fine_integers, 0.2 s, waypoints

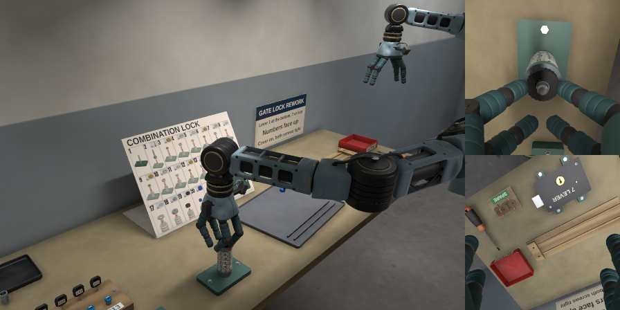R 471 -198 379, 0 0 -100, 44 90 0, 112, tips 19 -66 131, 19 66 131, -19 66 131, -19 -66 131. L 419 644 115, 0 0 -100, -100 -7 0, 24, tips 18 20 130, 19 -20 131, -19 -12 128, -19 12 128. Base. Camera -143 1153 660, 66 -64 -39, -69 -72 2
47092,-19791,37878,-7177,-30571,49,11170,1856,-6586,13115,1857,6571,13121,-1857,6571,13121,-1857,-6571,13121,41863,64376,11476,-22949,21400,-28,2428,1807,2007,13045,1857,-2040,13079,-1857,-1167,12806,-1857,1158,12802,0,0,0

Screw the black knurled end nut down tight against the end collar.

47105,-19817,37871,-7175,-30567,37,11170,1856,-6583,13116,1857,6567,13122,-1857,6567,13122,-1857,-6567,13122,42235,64306,11088,-20699,23602,-33,0,1907,-93,12045,1857,1160,11379,-1857,1033,11506,-1857,-1042,11502,17,12,-1
